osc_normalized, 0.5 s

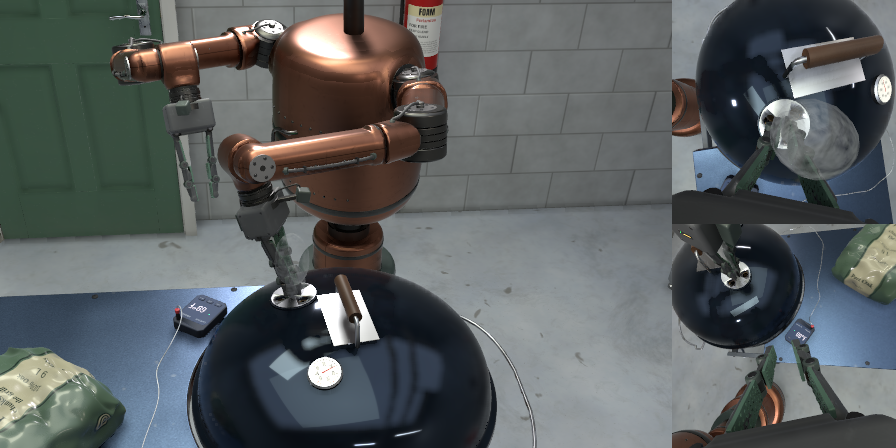R 602 80 273, 23 44 -87, 88 -47 0, 30. L 645 362 199, -8 34 -94, 92 39 7, 12. Camera 1501 1156 1126, -65 -52 -56, -64 77 2

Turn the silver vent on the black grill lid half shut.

[0.000, 0.000, 0.000, 0.000, 0.000, 0.000, 0.57, 0.001, -0.001, 0.002, 0.001, -0.001, -0.006, 0.99]
